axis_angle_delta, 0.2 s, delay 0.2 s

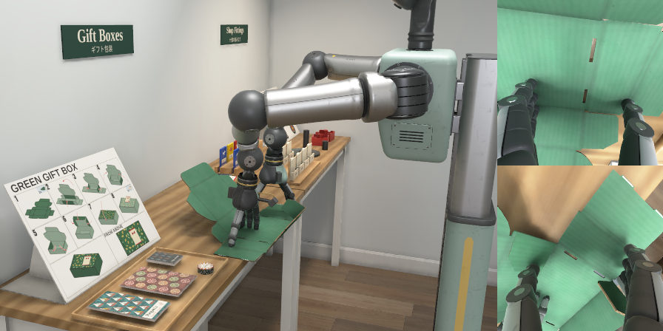R 477 -114 819, 3 0 -100, -79 -62 -2, 126, tips 0 -74 145, 23 74 147, 0 74 147, -23 74 147. L 509 87 799, 11 -3 -99, 2 100 -3, 126, tips 0 75 145, 23 -73 147, 0 -74 147, -23 -74 147. Base. Camera -15 1545 1408, 32 -91 -25, -94 -33 2

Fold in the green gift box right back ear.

right position: -1.4 -1.6 2.1; rotation: 0.04 -0.24 -0.97 14.8; gripper: 11.5; thumb: 0.0 0.6 0.0; index: 0.0 -0.7 0.0; middle: 0.0 -0.7 0.0; ring: 0.0 -0.8 0.0
left position: 0.0 0.1 -0.4; rotation: 0.19 -0.39 0.90 0.6; gripper: 11.6; thumb: 0.0 -1.1 0.4; index: 0.0 1.3 0.3; middle: 0.0 0.0 0.0; ring: 0.0 0.0 0.0
base: 0.0 0.0 0.0
